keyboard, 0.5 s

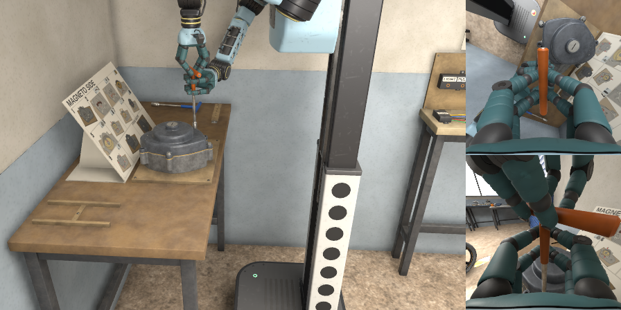R -130 429 1259, -38 -1 -92, -92 -1 38, 0, tips 19 -4 130, 19 9 130, -19 7 130, -19 -7 130. L -125 377 1271, 0 100 -1, -91 0 -40, 7, tips 19 11 130, 19 -12 130, -19 -12 131, -19 12 131. Base. Camera 1520, 0 47 88, 100 0 0

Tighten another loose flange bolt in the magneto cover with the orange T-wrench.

L> a1 f1 e9 x7 thumb 0 1 2
